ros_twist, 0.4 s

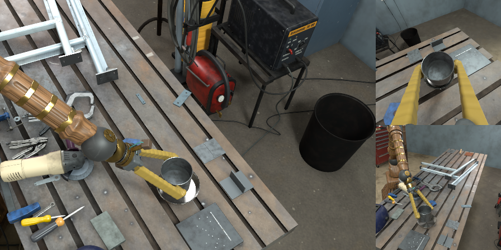R 1118 85 116, 65 28 -71, 40 -92 0, 111. Camera 1195 -574 1247, -6 61 -79, 97 20 9

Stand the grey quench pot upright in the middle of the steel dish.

twist: {linear: {x: 0.019, y: 0.023, z: -0.013}, angular: {x: 0.00, y: 0.00, z: 0.00}}
gripper: {position: 0.101}
